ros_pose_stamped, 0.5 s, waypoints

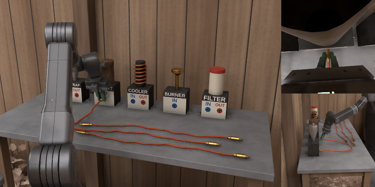R 593 470 47, 34 17 -93, 46 -89 0, 14. Base. Camera -312 -729 589, 66 68 -33, 71 -70 -1
pose: {position: {x: 0.5927, y: 0.4698, z: 0.0473}, orientation: {x: -0.954, y: -0.232, z: -0.188, w: 0.044}}
gripper: {position: 0.0145}
base: {forward: 0.0000, left: 0.0000, turn_left: 0.000}

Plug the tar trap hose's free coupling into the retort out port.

pose: {position: {x: 0.6032, y: 0.4752, z: 0.0478}, orientation: {x: -0.951, y: -0.229, z: -0.201, w: 0.050}}
gripper: {position: 0.0003}
base: {forward: -0.0006, left: -0.0003, turn_left: 0.000}
